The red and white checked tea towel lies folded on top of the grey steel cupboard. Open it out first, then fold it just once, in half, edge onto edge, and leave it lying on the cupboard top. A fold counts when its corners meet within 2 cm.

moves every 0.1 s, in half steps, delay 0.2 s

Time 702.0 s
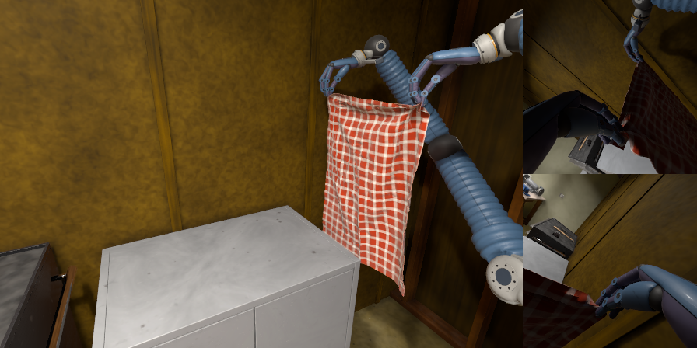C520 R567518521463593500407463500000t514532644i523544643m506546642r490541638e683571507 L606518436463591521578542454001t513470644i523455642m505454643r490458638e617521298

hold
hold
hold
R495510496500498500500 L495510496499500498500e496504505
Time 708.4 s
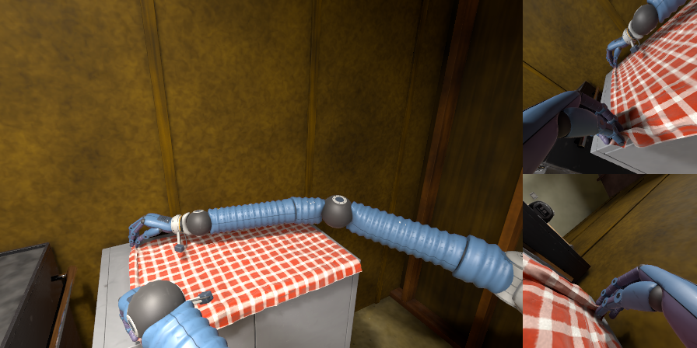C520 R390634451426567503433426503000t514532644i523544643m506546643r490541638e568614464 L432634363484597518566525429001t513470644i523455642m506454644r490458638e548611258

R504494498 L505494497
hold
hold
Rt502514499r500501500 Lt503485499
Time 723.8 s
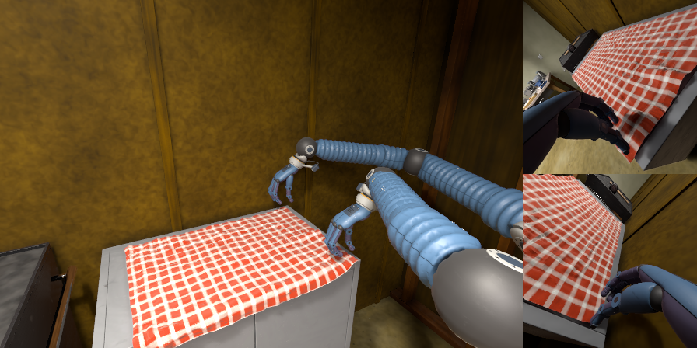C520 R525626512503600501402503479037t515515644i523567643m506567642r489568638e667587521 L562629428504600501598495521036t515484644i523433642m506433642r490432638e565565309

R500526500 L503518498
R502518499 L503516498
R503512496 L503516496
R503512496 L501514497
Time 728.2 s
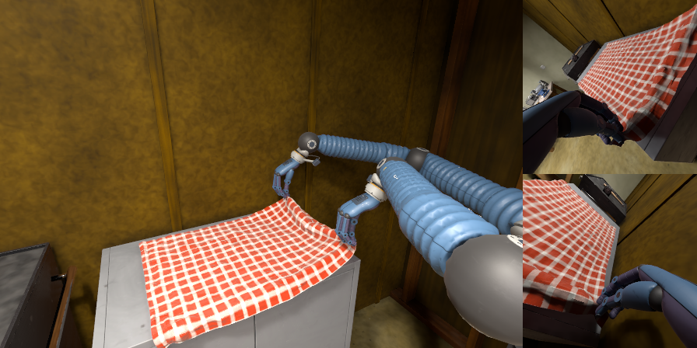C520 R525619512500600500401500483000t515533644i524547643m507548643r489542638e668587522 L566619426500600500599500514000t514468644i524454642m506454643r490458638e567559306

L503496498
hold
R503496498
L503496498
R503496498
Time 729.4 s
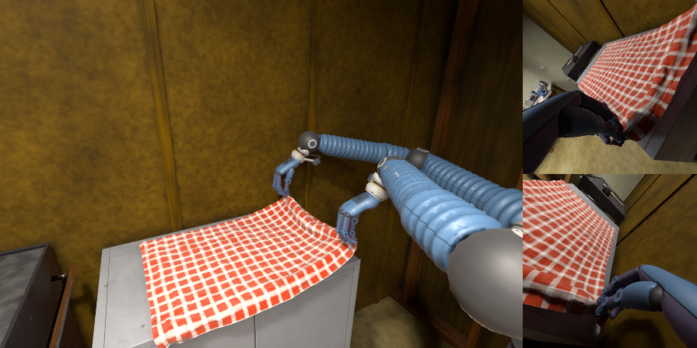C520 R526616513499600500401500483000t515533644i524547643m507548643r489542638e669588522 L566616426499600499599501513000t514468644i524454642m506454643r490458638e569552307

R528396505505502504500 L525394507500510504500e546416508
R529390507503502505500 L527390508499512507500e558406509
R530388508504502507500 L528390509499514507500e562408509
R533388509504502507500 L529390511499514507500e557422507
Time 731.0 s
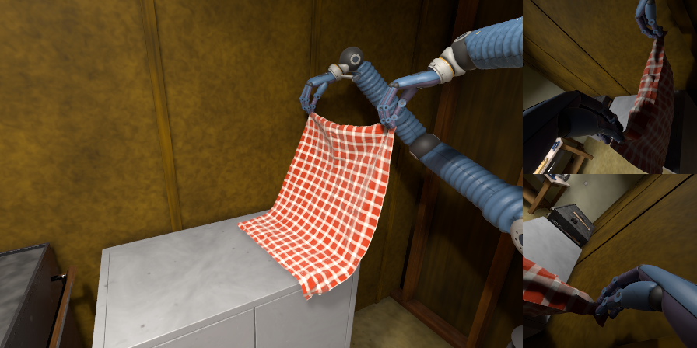C520 R551531522475596510404477487000t515533644i524547643m507548643r489541638e672572520 L590531436473596506594527478000t514468644i524454642m506454643r490458638e615495302

R528388505503502510500 L528390505504512511500e535484517
R530390504503502510500 L528390505504510511500e554476515
R530392504503502510500 L528394505504510511500e565470514
R528400505503502510500 L529402502504510511500e553480516
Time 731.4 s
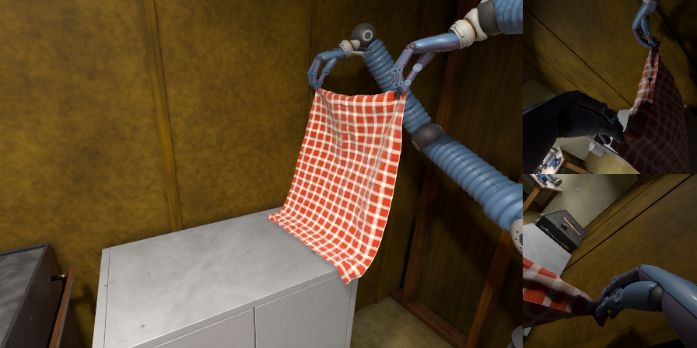C520 R557509524468594512406469488000t515533644i524547643m507548643r489541638e671561517 L596509438467594511589535470000t514468644i524454642m506454643r490458638e624489301

R520422503502502508500 L521424500505506509500e529492518
R509450500501500506500 L509450500503504505500e514500520
R502474499 L503474501
R502490499
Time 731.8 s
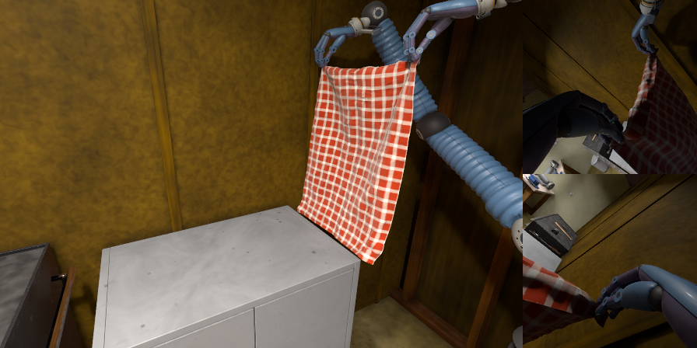C520 R561490525462591514408463489000t515533644i524547643m507548643r489541638e670548512 L600490439461591515584542466000t514468644i524454642m506454643r490458638e635484301

L505498497
hold
hold
hold
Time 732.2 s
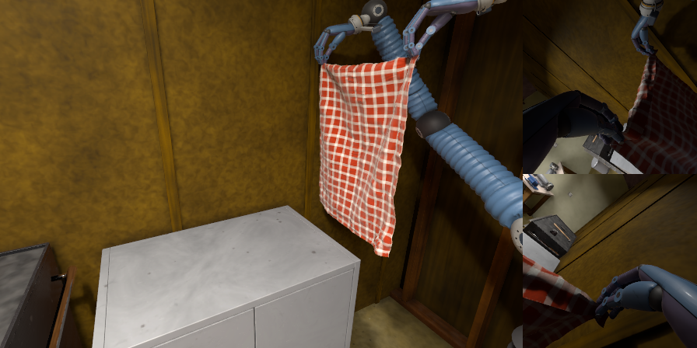C520 R561489526462591514408463488000t515533644i524547643m507548643r489541638e670548512 L600489440461591515584542466000t514468644i524454642m506454643r490458638e635484301

hold
L503496496
hold
L504496495
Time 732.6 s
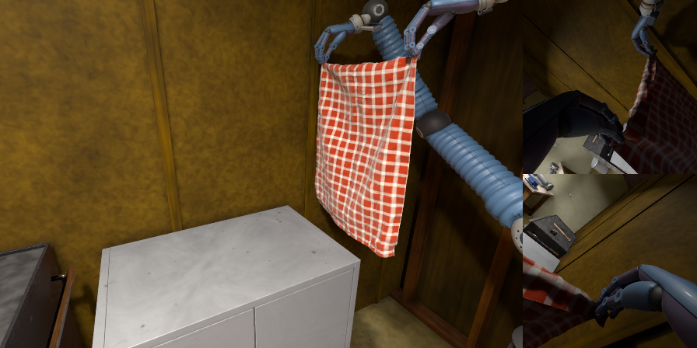C520 R561489526462591514408463488000t515533644i524547643m507548643r489541638e670548512 L600489440461591516584542466000t514468644i524454642m506454643r490458638e635484301

hold
hold
hold
hold
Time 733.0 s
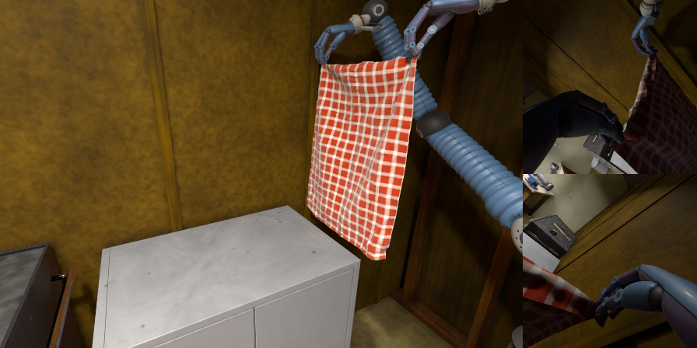C520 R561489526462591514408463488000t515533644i524547643m507548643r489541638e670548512 L600489439461591516584542466000t514468644i524454642m506454643r490458638e635484301

hold
hold
hold
hold
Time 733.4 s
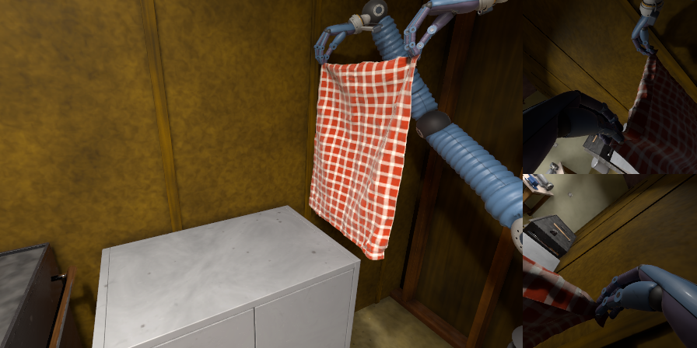C520 R561489526462591514408463488000t515533644i524547643m507548643r489541638e670548512 L600489439461591516584542466000t514468644i524454642m506454643r490458638e635484301

hold
hold
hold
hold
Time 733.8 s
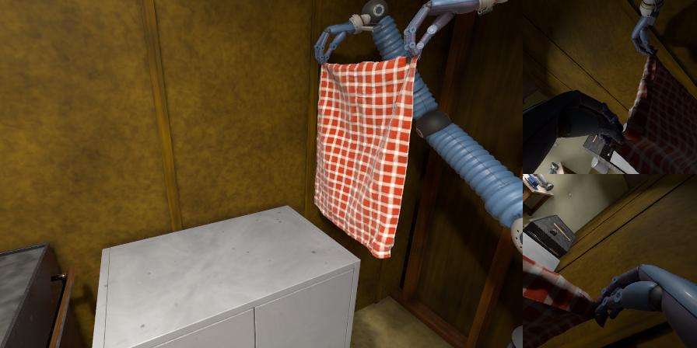C520 R561489526462591514408463488000t515533644i524547643m507548643r489541638e670548512 L600489439461591516584542466000t514468644i524454642m506454643r490458638e635484301

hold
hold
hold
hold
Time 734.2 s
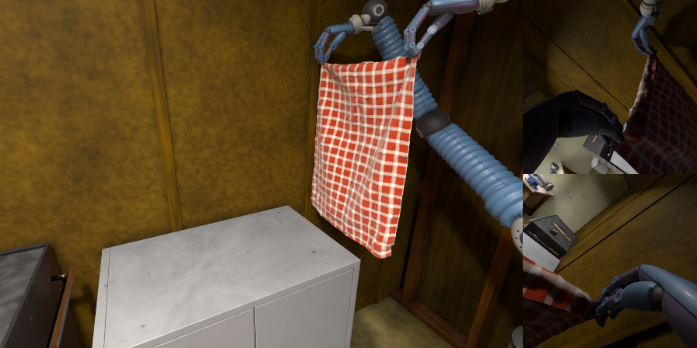C520 R561489526462591514408463488000t515533644i524547643m507548643r489541638e670548512 L600489439461591516584542466000t514468644i524454642m506454643r490458638e635484301

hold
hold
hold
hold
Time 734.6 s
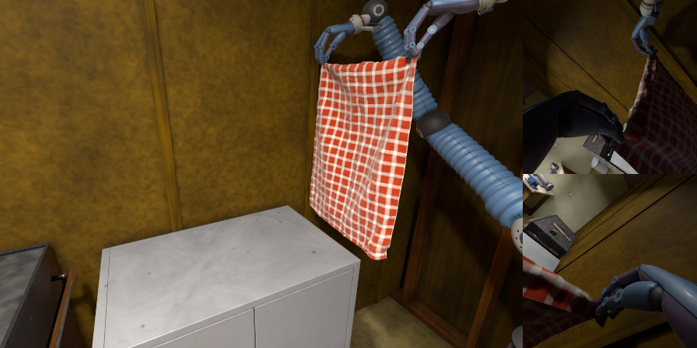C520 R561489526462591514408463488000t515533644i524547643m507548643r489541638e670548512 L600489439461591516584542466000t514468644i524454642m506454643r490458638e635484301

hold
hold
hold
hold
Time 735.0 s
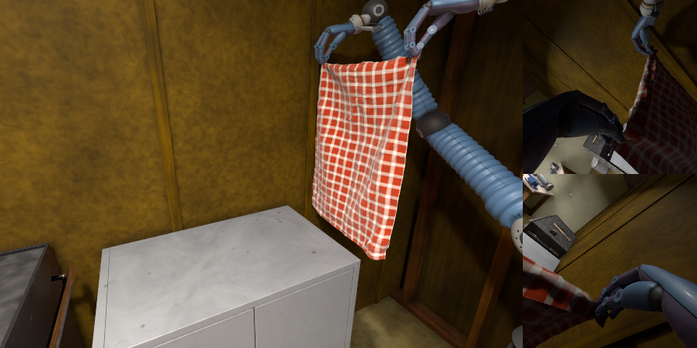C520 R561489526462591514408463488000t515533644i524547643m507548643r489541638e670548512 L600489439461591516584542466000t514468644i524454642m506454643r490458638e635484301

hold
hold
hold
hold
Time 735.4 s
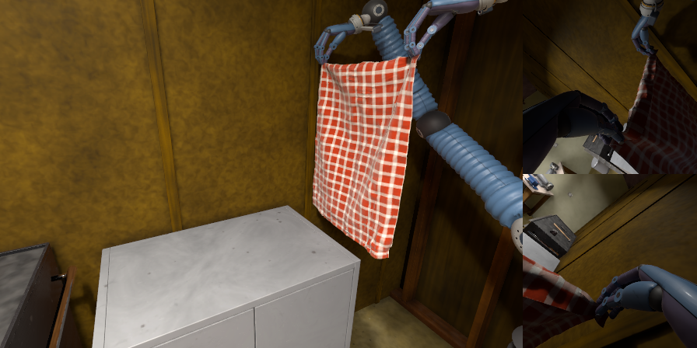C520 R561489526462591514408463488000t515533644i524547643m507548643r489541638e670548512 L600489439461591516584542466000t514468644i524454642m506454643r490458638e635484301

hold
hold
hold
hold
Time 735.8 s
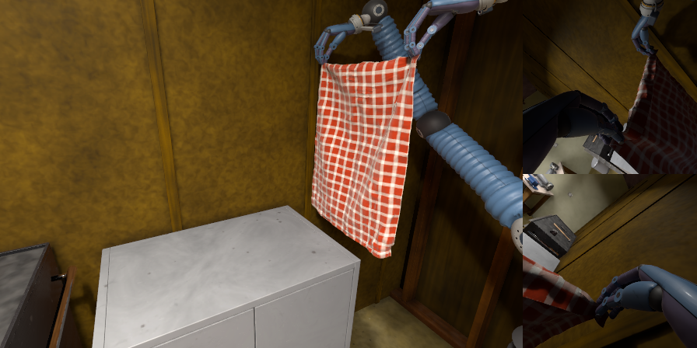C520 R561489526462591514408463488000t515533644i524547643m507548643r489541638e670548512 L600489439461591516584542466000t514468644i524454642m506454643r490458638e635484301

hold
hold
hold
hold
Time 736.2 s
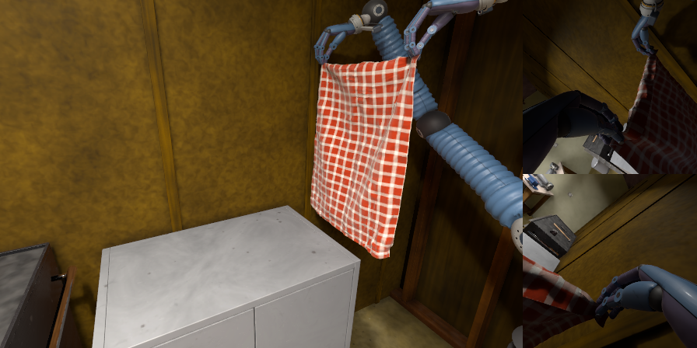C520 R561489526462591514408463488000t515533644i524547643m507548643r489541638e670548512 L600489439461591516584542466000t514468644i524454642m506454643r490458638e635484301

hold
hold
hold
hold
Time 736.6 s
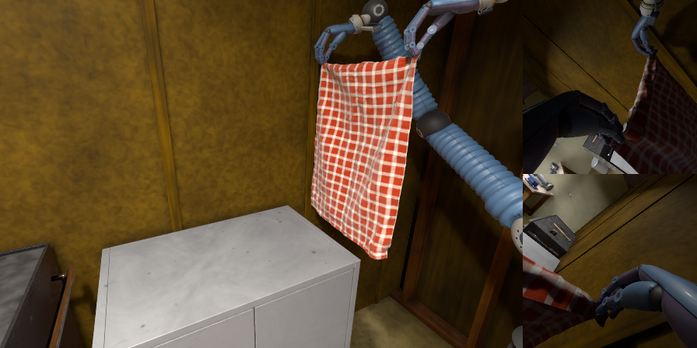C520 R561489526462591514408463488000t515533644i524547643m507548643r489541638e670548512 L600489439461591516584542466000t514468644i524454642m506454643r490458638e635484301

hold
R500510496502500499500 L500512496
R494530497503500498500 L494530497498500497500
R484556495504500495500 L483556498499498494500
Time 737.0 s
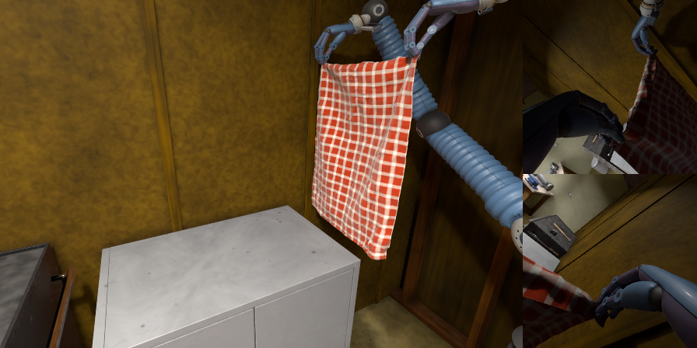C520 R561490526462591514408463488000t515533644i524547643m507548643r489541638e670548512 L600490439461591516584542466000t514468644i524454642m506454643r490458638e635484301

R475578496505500493500 L475578496497496490500e467518511
R465592495507500492500 L467592494497496490500e464520509
R462594494507500492500 L461594492494496490500e458524510
R456592491507498492500 L457592490496494489500e452530513
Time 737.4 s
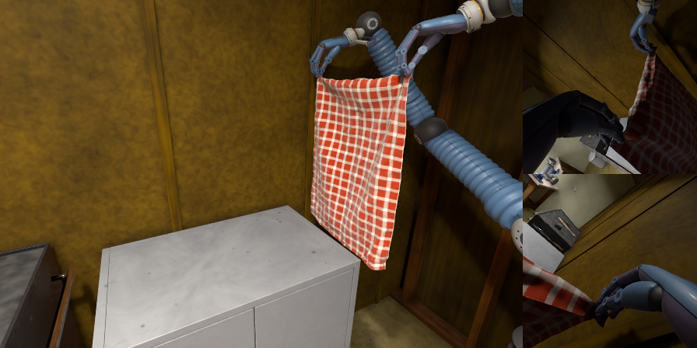C520 R557503526465592517406467487000t515533644i524547643m507548643r489541638e671555514 L596503439465593513587537467000t514468644i524454642m506454643r490458638e630486300

R450590489507498492500 L452590488496494489500e452530513
R445588488505500493500 L444588486496494489500e450534512
R438584484505500493500 L438584484496492489500e448536513
R434578480505498493500 L434580480499490489500e449538511
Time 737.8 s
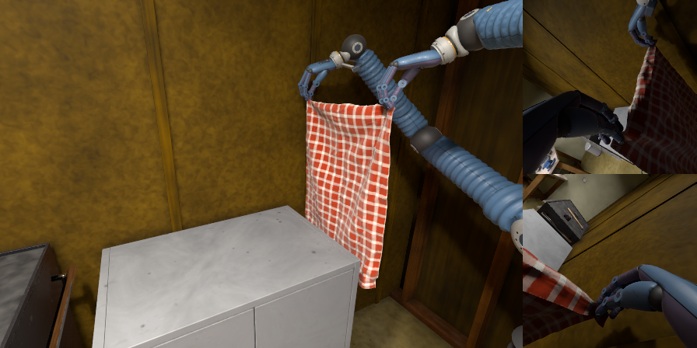C520 R546524524471593522405474485000t515533644i524547643m507548643r489541638e670564517 L586524437472596509590529469000t514468644i524454642m506454643r490458638e621490299

R429574476505498493500 L431574475499490489500e449538508
R426570471505500493500 L426570471498492488500e447538504
R424564467506500494500 L425566469498492488500e431554504
R420560465504498495500 L423560465497490490500e420566501
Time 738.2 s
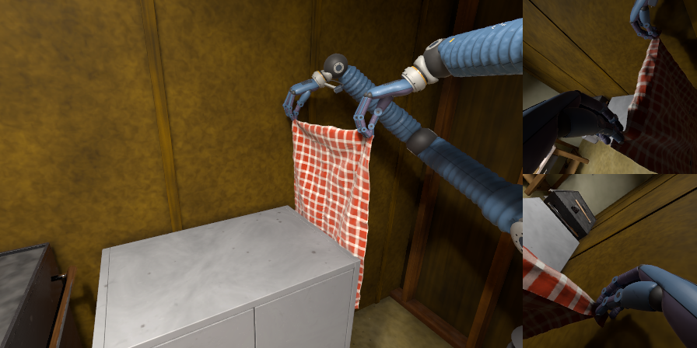C520 R532541521477594525403480484000t515533644i524547643m507548643r489541638e666566517 L572541433480598506595521475000t514467644i524454642m506454643r490458638e610497298

R417558462503498496500 L418556464498490492500
R413546460503498496500 L414546461499490494500
R412536458503500496500 L415538459497490495500
R409524457502500499500 L412526458498490497500e445558496
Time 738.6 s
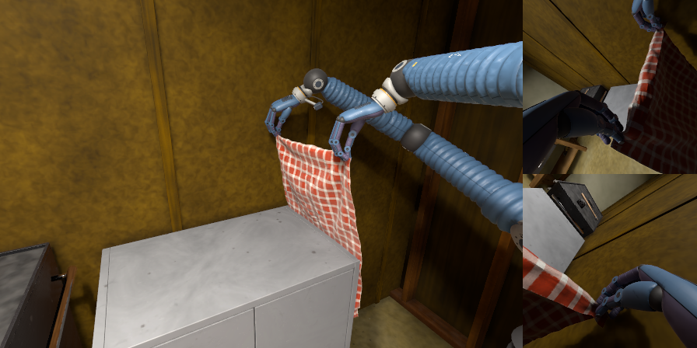C520 R512556513481594528403485482000t515533644i524547643m507548643r489541638e655558513 L552556425488599503598513482000t514467644i524454642m506454643r490458638e594510294

R409514457501498502500 L410516459499492498500e447558495
R409510457 L410512459500492500500e462544494
R412504458500498504500 L414506457499492503500e472534495
R414502457499498507500 L418502457499494503500e459552493
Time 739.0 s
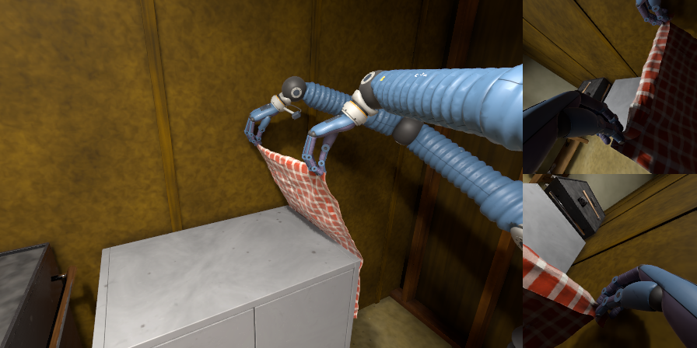C520 R494561505482594528403487482000t515533644i524547643m507548643r489541638e644551507 L535561418490599501599510487000t514467644i524454642m506454643r490458638e586517291

R415500456499498507500 L417502455499494503500e458556491
R413502455500498509500 L414502454500494504500e469542494
R413500455499498510500 L414500454500494504500e480528497
R419496458499498510500 L421498457502496503500e482526496
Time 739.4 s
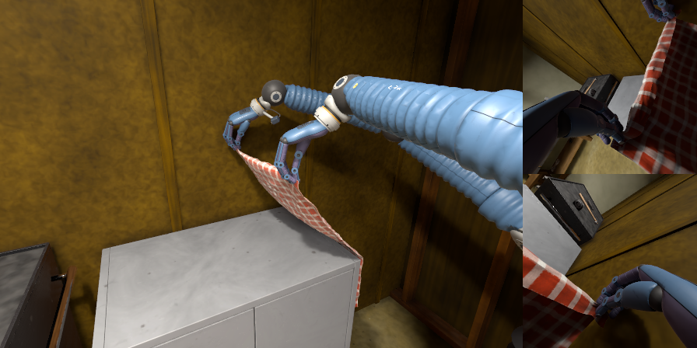C520 R475562496478594527403483481000t515533644i524547643m507548643r489541638e629546498 L516562409488599500599512492000t514467644i524454642m506454643r490458638e579526286

R425494460500496512500 L425494460503498505500e485524497
R434486464501496513500 L431486463502500508500
R441478469498496513500 L437478466500500509500e481530504
R447464470499496514500 L447466470500500512500e478536506
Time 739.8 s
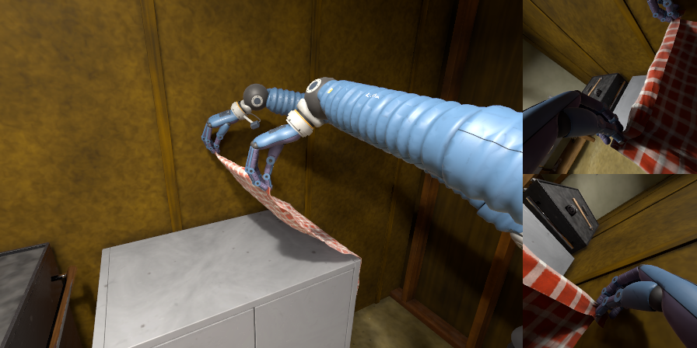C520 R455562487470592526405476478000t515533644i524547643m507548643r489541638e613544486 L497562400485599501599515495000t514467644i524454642m506454643r490458638e575530282

R450462473499496514500 L452462472500500512500e485526506
R459466477498496513500 L461468476501500511500e493512508
R472470483499498510500 L471472482500500509500
R488484491499498507500 L488484491
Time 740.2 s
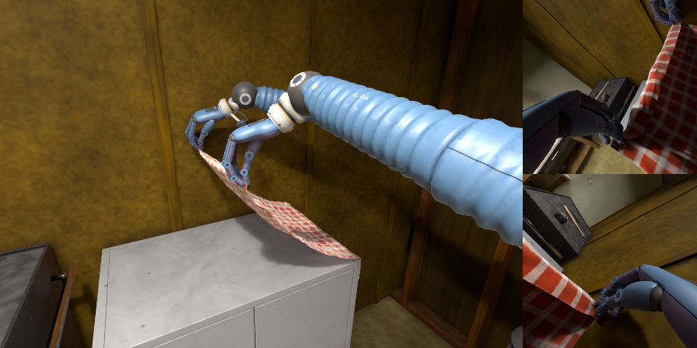C520 R443556482462589523409467476000t515533644i524547643m507548643r489541638e604544479 L485556395478598501597522495000t514467644i524454642m506454643r490458638e573534281

L498490497
R504494500501500502500
L503496496501500502500
hold
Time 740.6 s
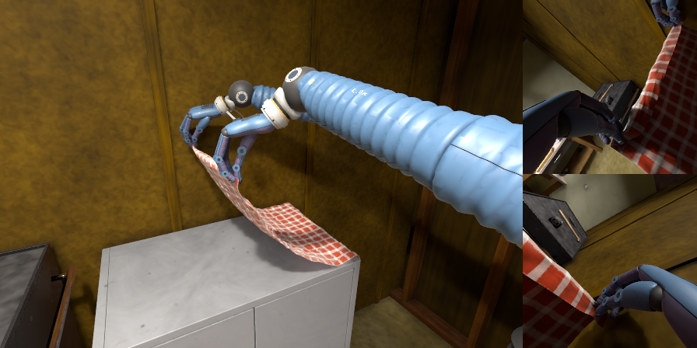C520 R441554481459588523410464476000t515533644i524547643m507548643r489541638e603544479 L483554394476597501597524495000t514467644i524454642m506454643r490458638e573533281

R503496494
hold
R503494498
hold
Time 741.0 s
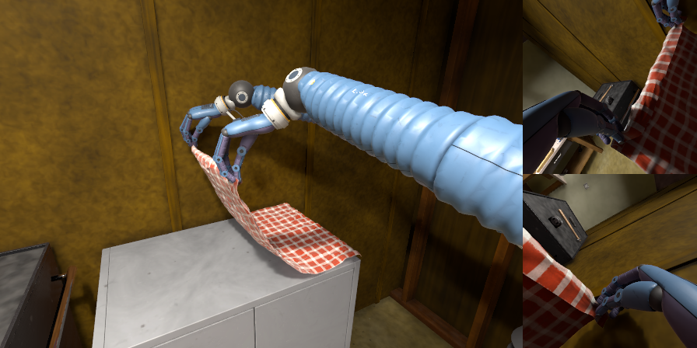C520 R441554481459588523410464476000t515533644i524547643m507548643r489541638e603544479 L483554393475597501597525495000t514467644i524454642m506454643r490458638e573533280

hold
L503494498
hold
L503496498
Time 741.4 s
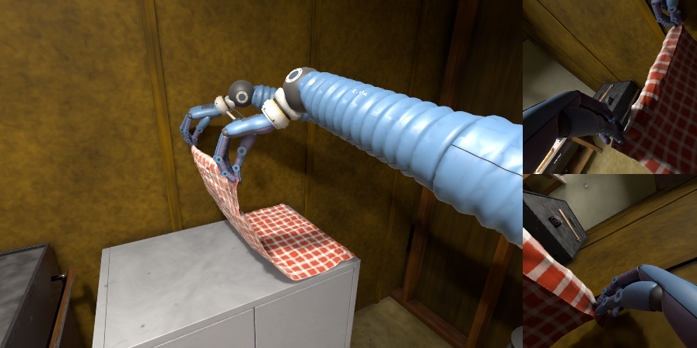C520 R441554481459588523410464476000t515533644i524547643m507548643r489541638e603544478 L483554394475597501597525495000t514467644i524454642m506454643r490458638e573533281

hold
hold
hold
hold
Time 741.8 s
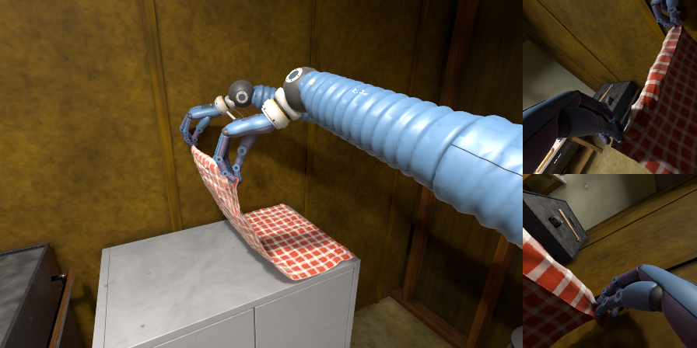C520 R441554481459588523410464476000t515533644i524547643m507548643r489541638e603544478 L483554394475597501597525495000t514467644i524454642m506454643r490458638e573533281

hold
hold
hold
hold
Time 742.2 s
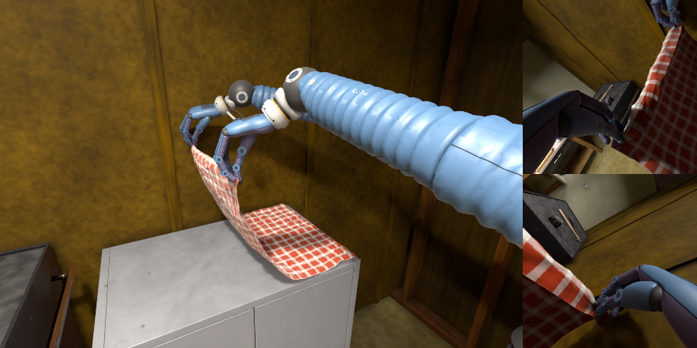C520 R441554481459588523410464476000t515533644i524547643m507548643r489541638e603544478 L483554394475597501597525495000t514467644i524454642m506454643r490458638e573533281

hold
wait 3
R503512498 L503512498499500498500
R503530498501502497500 L503530498500498496500
R506554499501504493500 L504554500499498494500
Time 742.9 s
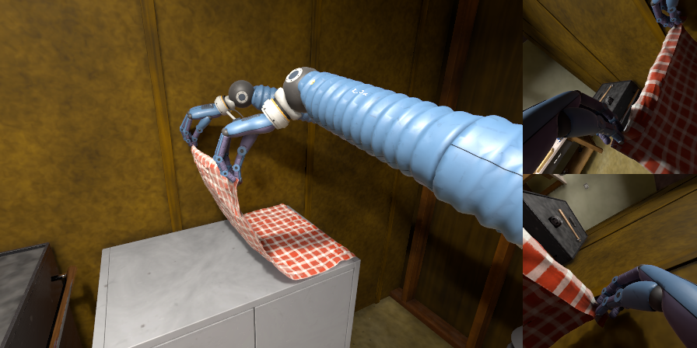C520 R441554481459588523410464476000t515533644i524547643m507548643r489541638e603544478 L483554394475597501597525495000t514467644i524454642m506454643r490458638e573533281

R510568501501504490500 L510568501501496493500e483532510
R523572508502502487500 L523572508501494490500e486528515
R537564513503502485500 L538564518500492488500
R560546521505500484500 L561546530500492488500
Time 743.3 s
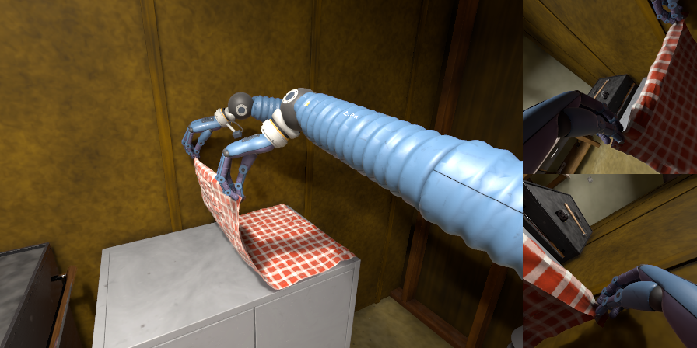C520 R443567482464590525408469477000t515533644i524547643m507548643r489541638e604546481 L484567395480598500598520497000t514467644i524454642m506454643r490458638e570538280

R577530530505498484500 L580534540500492488500
R586524534506498485500e546520545 L586528543500492491500e503506542
R586528534504500486500e547524547 L588530542500492491500e506504543
R583536533502500487500 L584534540500492491500e503508542
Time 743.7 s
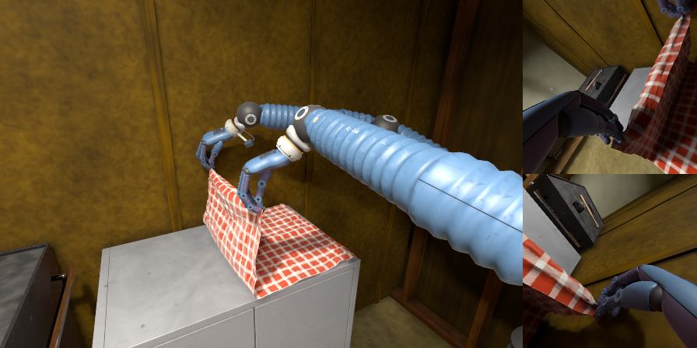C520 R456578488474593527405481476000t515533644i524547643m507548643r489541638e612548488 L498578402488599500599512503000t514467644i524454642m506454643r490458638e569540284

R580538533503498489500 L582538536501492493500e500510541
R582542532504498491500 L581542534501492493500e499516539
R583542534504498491500 L581546534501492493500e501516543
R581548534502498492500 L581550534501492493500
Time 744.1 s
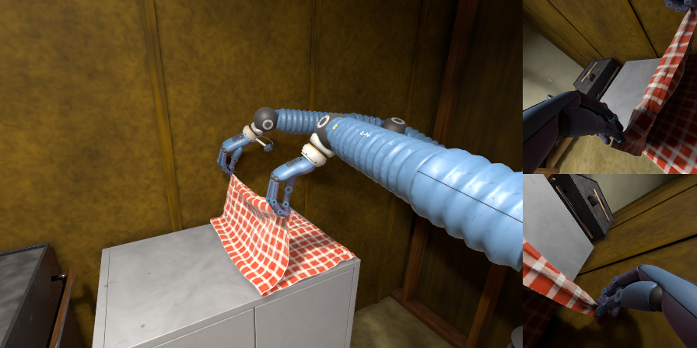C520 R475587496482594530404489475000t515533644i524547643m507548643r489541638e629554501 L518587411494600499599506510000t514467644i524454642m506454643r490458638e571540291

R578548532502500495500 L578548532500492496500
R571548529502500495500 L573548528500494496500
R565546525502498495500 L565546525501494497500e500520541
R559544524502498495500 L558546522501496497500e500520541
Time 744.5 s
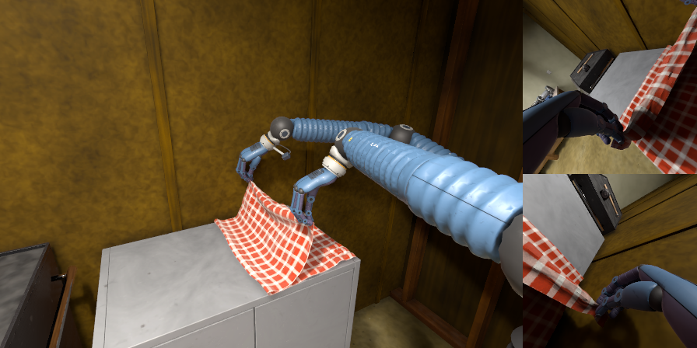C520 R492599504486594532404494474000t515533644i524547643m507548643r489541638e642563510 L534598419498600499599502515000t514467644i524454642m506454643r490458638e571543297

R558546522502500495500 L557548523501496497500e501522543
R556550521502500495500 L554550522500496496500e499528539
R553550521 L554552522500496496500e499530539
R551550522501498497500 L553550521e500530541
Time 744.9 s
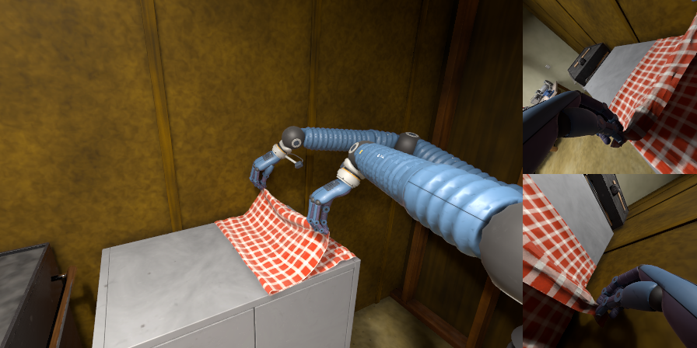C520 R503608508488594533404497474000t515533644i524547643m507548643r489541638e650569515 L544608423499600500598501518000t514467644i524454642m506454643r490458638e571545302

R550552520500498496500 L549550518502498499500e500530541
R540542514 L540542514502498499500e500528537
R528526509 L528528509e501522530
R515512503 L515514503e501516522
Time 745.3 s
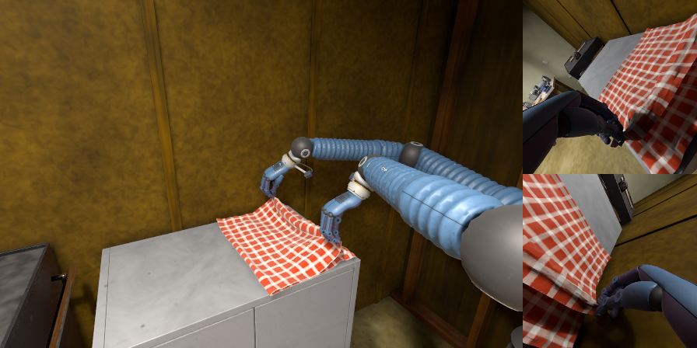C520 R513620513490594533404499472000t515533644i524547643m507548643r489541638e660580519 L555619428501600500598499520000t514467644i524454642m506454643r490458638e571550308

hold
hold
hold
hold
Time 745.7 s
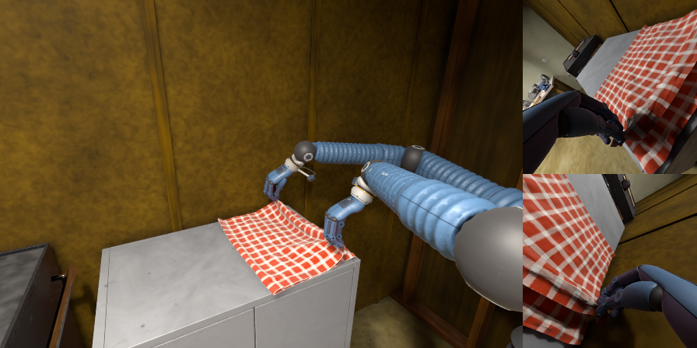C520 R515623514490594533404500472000t515533644i524547643m507548643r489541638e663584521 L557623429501600500598499521000t514467644i524454642m506454643r490458638e571551310

hold
L503496498
R504496500 L504496500
R515496506 L515498506
R526500513 L527502512
R534506520 L539510517
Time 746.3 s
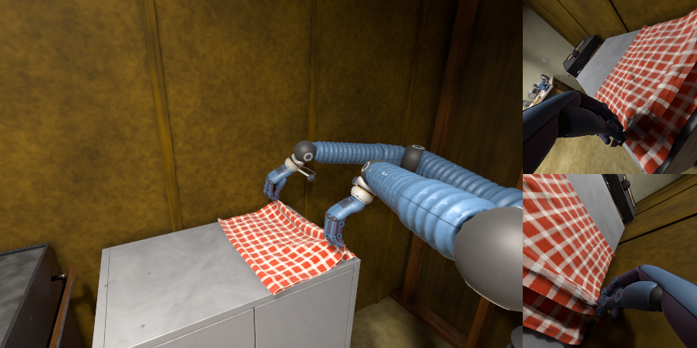C520 R515623515490594533404500472000t515533644i524547643m507548643r489541638e663584521 L558623430501600500598499520000t514467644i524454642m506454643r490458638e571551310

R538514522 L543518519
R533520518 L537524516
R525522511 L526526509e498534529
R515522503 L514526504e491546521
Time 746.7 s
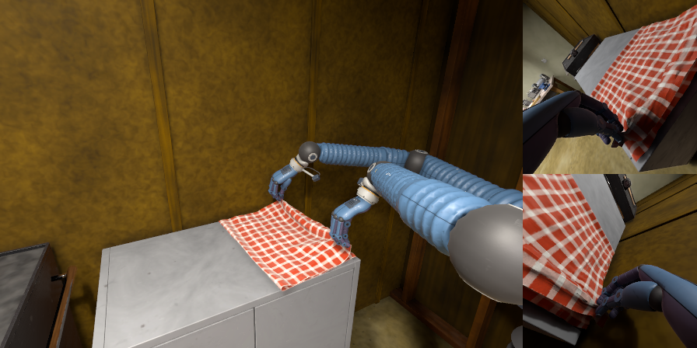C520 R521625519490594533404500472000t515533644i524547643m507548643r489541638e669591522 L564625433501600500598499521000t514467644i524454642m506454643r490458638e572553315

R508520498 L507526501e490548519
R500520496 L500522496e493538516
R493514495 L494516494e494528510
R491512492 L489512492e497518506
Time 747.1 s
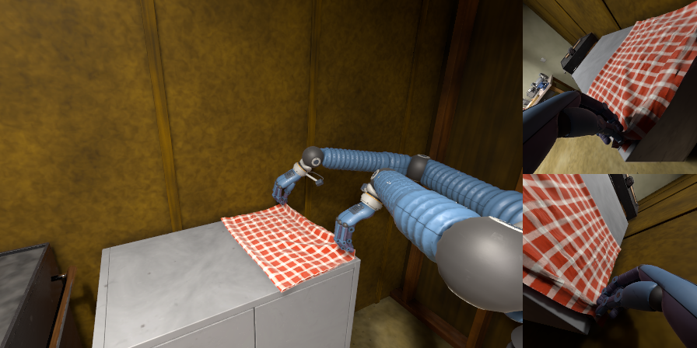C520 R525631520490594533404500472000t515533644i524547643m507548643r489541638e672595523 L568632435501600500598499521000t514467644i524454642m506454643r490458638e570560317

R489510492 L489510492
L493504492
hold
L501496497
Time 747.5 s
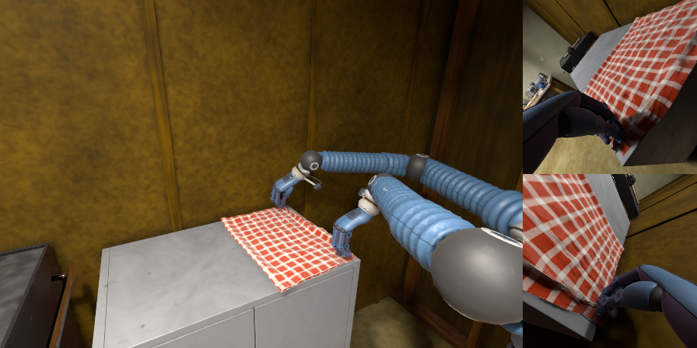C520 R522635519491594533404500473000t514533644i524547643m507548643r489541638e670594522 L565636434501600500598499520000t514467644i524454642m506454643r490458638e569563316

hold
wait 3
L501496497
hold
R503496496
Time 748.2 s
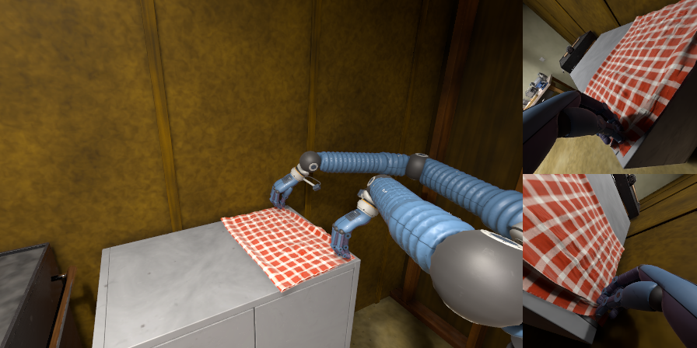C520 R522635519490594533404500472000t514533644i524547643m507548643r489541638e670594522 L565636434501600500598499520000t514467644i524454642m506454643r490458638e569563316

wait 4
Rt501512499i498494497m499496497r500502500 Lt502488499i498505497m500503498r499498500
Rt501501501i499503499m499504499r500510500 Lt501499500i499496499m500494499r499490500
Rt500489501i500513500m500513499r500519501 Lt501510500i500486500m500485499r500485500
Rt501485500i500515499m500514499r500515500 Lt500515500i500484500m499485499r500481500
Rt500486500i500513500m500511500r500510499 Lt500513500m500489500
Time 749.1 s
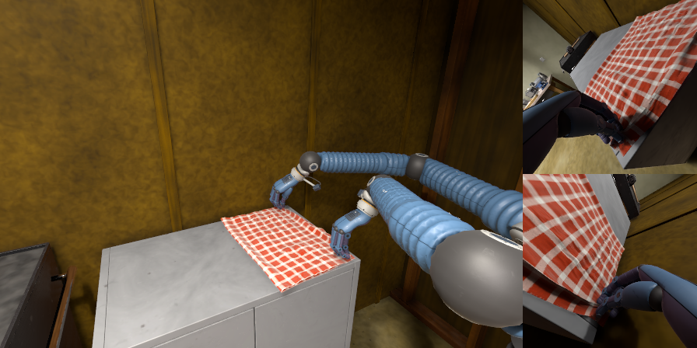C520 R522635519490594533404500472000t514534644i523549643m506550643r489545638e670594522 L565636434501600500598499520000t514466644i523452642m507452643r489454638e569563316

Rt500494500i500505500r500507499
Rm500501500r500505500
hold
hold
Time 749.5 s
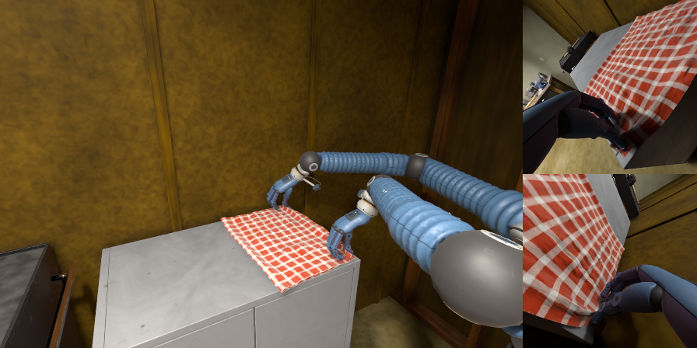C520 R522635519490594533404500472031t515519645i523564642m506565642r489563637e670594522 L565636434501600500598499520029t515480644i523436642m506436642r489436638e569563316

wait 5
R503482498 L502484499
R503468498 L502470499
R503456494 L503458496
R503450489 L500450496
